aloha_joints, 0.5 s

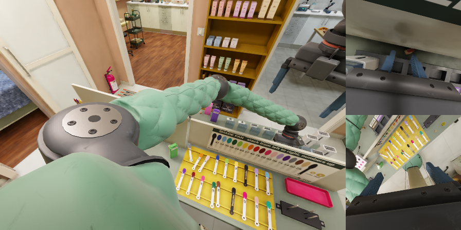R joints 104 21 -81 119 -72 96 -80, 537 90 1447, 0 0 -100, 0 -100 0, 110. L joints 74 17 -102 62 111 -73 -111, 845 -3 926, -37 -26 -89, -51 86 -4, 40. Torso joints 918. Base. Head 53 46. Camera 117 65 1678, 41 55 -72, 80 -60 -1
[1.283, 0.304, -1.774, 1.088, 1.932, -1.280, -1.946, 0.36, 1.815, 0.370, -1.408, 2.081, -1.257, 1.676, -1.394, 1.00, 0.918, 0.000, 0.000, 0.000, 0.924, 0.804]

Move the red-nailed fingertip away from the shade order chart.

[1.265, 0.304, -1.791, 1.096, 1.902, -1.276, -1.921, 0.47, 1.814, 0.369, -1.408, 2.081, -1.257, 1.676, -1.394, 1.00, 0.918, 0.000, 0.000, 0.000, 0.923, 0.802]
